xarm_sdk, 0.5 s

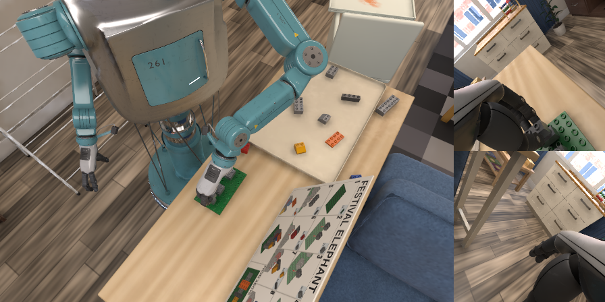R 90 -346 695, 0 0 -100, 77 -64 0, 96, tips 15 -12 123, 21 106 124, 4 106 125. L 418 -60 840, -2 0 -100, -49 87 1, 10, tips 15 -34 124, 23 -58 125, 6 -59 125. Base. Camera 754 -171 1658, -46 24 -86, 50 87 -3
right.set_servo_cartesian([89.9, -346.5, 694.7, -179.9, 0.0, 50.0])
right.set_gripper_position(850)
right.move_thumb(15.0, -12.0, 123.1)
right.move_index(21.2, 105.7, 124.2)
right.move_middle(4.1, 106.2, 125.3)
left.set_servo_cartesian([417.9, -60.3, 840.3, 179.2, -1.2, -150.8])
left.set_gripper_position(88)
left.move_thumb(15.1, -33.6, 124.0)
left.move_index(23.1, -58.1, 125.4)
left.move_middle(5.7, -59.0, 124.5)
base.move(0.0, 0.0, 0.0)

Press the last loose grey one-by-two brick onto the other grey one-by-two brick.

right.set_servo_cartesian([89.8, -346.3, 694.9, -179.9, 0.0, 50.0])
right.move_thumb(15.0, -11.9, 123.1)
right.move_index(21.2, 105.6, 124.3)
right.move_middle(4.0, 106.1, 125.3)
left.set_servo_cartesian([418.7, -60.1, 835.4, 179.5, -1.4, -150.8])
left.set_gripper_position(0)
left.move_thumb(18.1, -56.8, 115.0)
left.move_index(21.6, -46.3, 121.1)
left.move_middle(5.3, -49.8, 120.7)
